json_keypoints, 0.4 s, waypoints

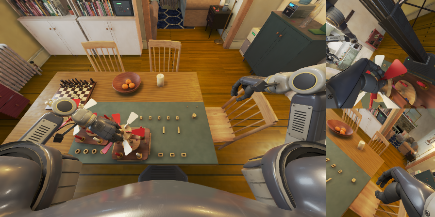R 412 -338 388, 0 0 -100, 99 17 0, 15, tips 15 32 124, 24 61 125, 6 62 125, -10 40 66, -21 39 60. L 263 229 255, 8 -19 -98, 49 86 -13, 0, tips 16 -38 124, 27 -51 125, 7 -53 125, -10 -43 56, -22 -42 51. Base. Head 0 58. Camera 101 0 782, 53 0 -85, 0 -100 0
{"right": {"points": [412.3, -338.7, 508.2, 395.1, -341.2, 388.3, 429.2, -335.3, 388.2], "thumb": [14.6, 32.0, 124.2], "index": [23.9, 61.5, 125.1], "middle": [5.8, 61.9, 125.4], "ring": [-9.7, 39.9, 66.2], "little": [-21.2, 38.9, 59.6]}, "left": {"points": [252.7, 251.9, 372.3, 267.6, 237.6, 253.6, 257.7, 220.4, 256.2], "thumb": [16.1, -38.5, 123.9], "index": [26.8, -51.5, 125.1], "middle": [6.9, -53.5, 124.8], "ring": [-9.9, -43.1, 55.8], "little": [-21.7, -41.8, 50.5]}, "base": [0.0, 0.0, 0.000], "head": [-0.001, 1.012]}

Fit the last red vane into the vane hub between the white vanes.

{"right": {"points": [412.7, -338.7, 507.8, 395.3, -341.3, 387.8, 429.9, -335.3, 387.8], "thumb": [14.2, 31.9, 124.1], "middle": [5.8, 62.7, 125.7], "ring": [-9.8, 40.0, 66.4], "little": [-21.0, 38.9, 59.6]}, "left": {"points": [249.4, 239.5, 374.2, 266.6, 235.4, 255.1, 256.8, 218.0, 256.0], "thumb": [22.1, -70.5, 107.9], "index": [19.2, -34.5, 117.3], "middle": [4.7, -37.6, 116.0], "ring": [-10.0, -43.3, 55.7], "little": [-21.3, -41.8, 50.5]}, "base": [0.1, -0.1, 0.000]}
